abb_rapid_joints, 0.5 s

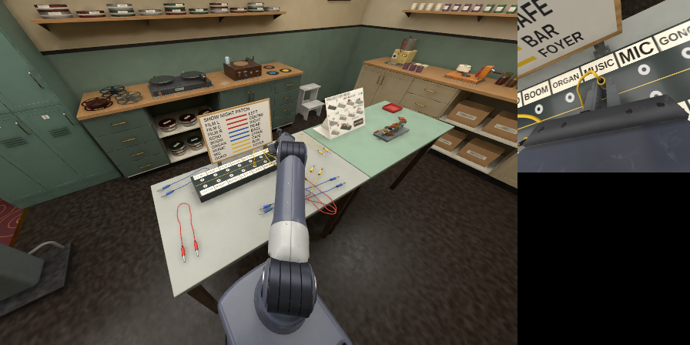R joints 38 79 32 32 39 -52, 718 -421 71, 63 -7 -77, -11 -99 0, 12. Torso joints 583. Base. Head -31 45. Camera 11 110 762, 60 -37 -71, -52 -85 0
MoveAbsJ [38.2,78.8,31.6,32.5,39.3,-51.9], vmax, fine, tool0;
g_MoveTo 12.2;
Set_torso [583.4];
Set_base [0.0,0.0,0.0];
Set_head [-31.4,45.1];

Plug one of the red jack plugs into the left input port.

MoveAbsJ [38.3,78.9,31.3,32.4,39.5,-51.8], vmax, fine, tool0;
g_MoveTo 27.0;
Set_base [-0.2,0.1,0.0];
